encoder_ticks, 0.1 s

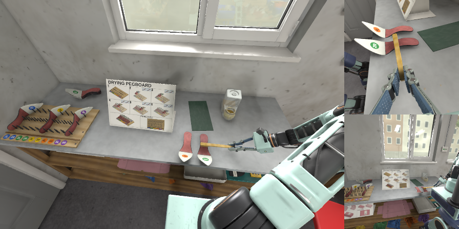R joints 52 62 8 95 33 62 15, 409 -152 49, 11 74 -66, 99 -2 13, 13. Torso joints 402. Base. Head 6 49. Camera -3 143 756, 66 7 -75, 10 -99 0
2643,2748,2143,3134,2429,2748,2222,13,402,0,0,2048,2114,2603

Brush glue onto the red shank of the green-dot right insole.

2652,2750,2147,3139,2431,2747,2205,9,402,0,0,2048,2112,2602
